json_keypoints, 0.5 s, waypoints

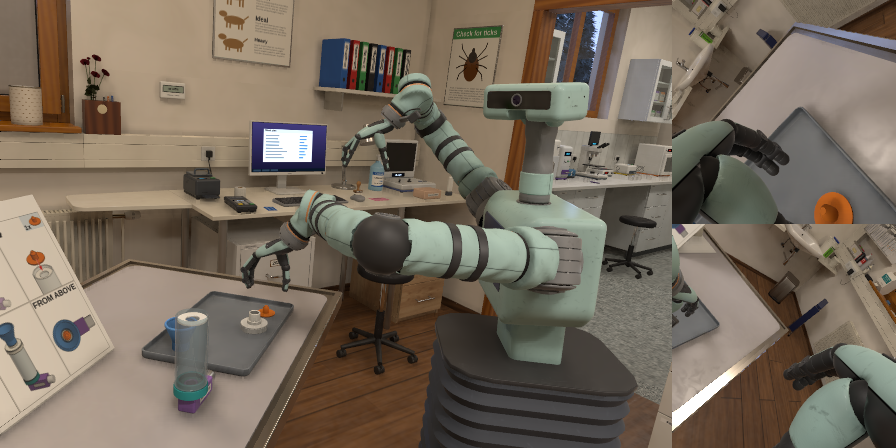R 381 -139 321, 0 0 -100, 100 0 0, 81, tips 13 -10 103, 18 89 104, 3 90 105. L 562 67 71, 0 0 -100, -100 8 0, 63, tips 13 -1 105, 17 -77 105, 3 -78 106. Base. Camera 364 1076 471, 6 -97 -24, -99 -8 9
{"right": {"points": [381.5, -139.6, 441.3, 330.9, -139.2, 321.5, 431.5, -139.1, 321.2], "thumb": [12.6, -10.3, 103.3], "index": [17.8, 89.0, 104.3], "middle": [3.4, 89.6, 105.3]}, "left": {"points": [561.6, 66.5, 191.1, 520.0, 69.9, 71.1, 603.0, 63.2, 71.1], "thumb": [12.8, -1.4, 104.6], "index": [17.4, -77.1, 105.2], "middle": [3.0, -77.6, 105.5]}, "base": [0.0, 0.0, 0.000]}

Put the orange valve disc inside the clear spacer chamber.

{"right": {"points": [381.6, -139.1, 441.3, 330.9, -139.2, 321.5, 431.5, -139.1, 321.1]}, "left": {"points": [561.2, 69.0, 167.7, 532.6, 71.4, 47.7, 589.6, 66.8, 47.7], "thumb": [12.9, -14.9, 104.7], "index": [17.4, -61.7, 105.3], "middle": [3.0, -62.8, 105.6]}, "base": [0.1, 0.0, -0.001]}
